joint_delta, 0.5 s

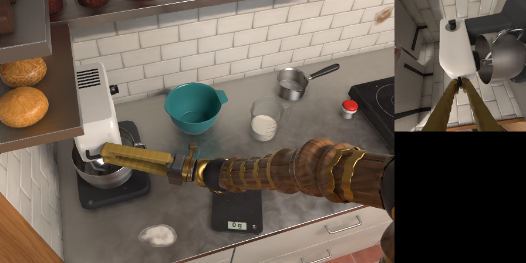R joints -24 13 131 139 61 -67, 693 507 289, 50 86 -1, -1 0 -100, 9. Camera 91 438 1098, 59 -18 -79, -29 -96 1

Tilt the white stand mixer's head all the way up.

R507463453427410664491
